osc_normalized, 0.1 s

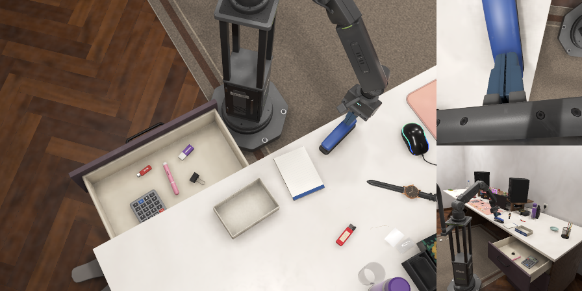R 291 404 817, 36 -19 -91, -47 -88 0, 0. Camera 1000 255 2258, -33 -14 -93, -28 96 -5

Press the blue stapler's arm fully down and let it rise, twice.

[-0.003, -0.001, -0.011, 0.000, 0.000, 0.000, 0.89]
